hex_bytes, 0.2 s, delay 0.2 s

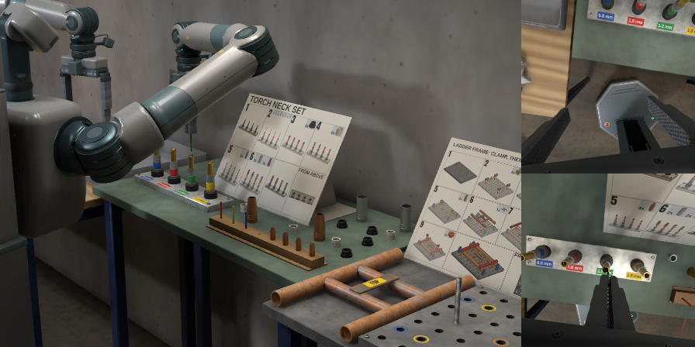R -196 558 2291, 0 100 -1, 63 -1 -77, 3. L -472 516 2254, 0 100 0, 83 0 -55, 128. Base. Camera 757, 0 29 96, 100 1 0

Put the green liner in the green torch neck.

80380B808800800800FFF7FA8067FD800800800000800800800
